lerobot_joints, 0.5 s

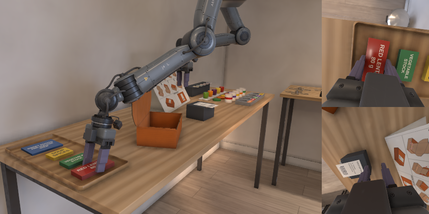R joints -36 16 -18 126 -29 -86 -5, 176 -159 178, 0 -1 -100, 85 -53 0, 34. L joints 5 14 22 55 0 -52 38, 404 546 23, 14 25 -96, 87 -50 0, 55. Torso joints 730. Base. Camera 93 1259 402, 14 -96 -24, -99 -14 2
{"right_j1.pos": -35.9, "right_j2.pos": 16.4, "right_j3.pos": -17.9, "right_j4.pos": 125.6, "right_j5.pos": -28.8, "right_j6.pos": -86.2, "right_j7.pos": -4.9, "right_grip.pos": 36, "left_j1.pos": 5.4, "left_j2.pos": 13.6, "left_j3.pos": 22.0, "left_j4.pos": 54.7, "left_j5.pos": -0.2, "left_j6.pos": -51.5, "left_j7.pos": 37.7, "left_grip.pos": 59, "t1.pos": 730.1, "forward.pos": 0.0, "left.pos": 0.0, "turn_left.pos": 0.0}

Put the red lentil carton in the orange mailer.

{"right_j1.pos": -35.9, "right_j2.pos": 16.4, "right_j3.pos": -17.9, "right_j4.pos": 125.6, "right_j5.pos": -28.8, "right_j6.pos": -86.3, "right_j7.pos": -4.9, "right_grip.pos": 36, "left_j1.pos": 1.5, "left_j2.pos": 12.4, "left_j3.pos": 23.8, "left_j4.pos": 66.9, "left_j5.pos": -1.1, "left_j6.pos": -59.7, "left_j7.pos": 37.6, "left_grip.pos": 53, "t1.pos": 730.1, "forward.pos": -0.1, "left.pos": 0.0, "turn_left.pos": 0.0}
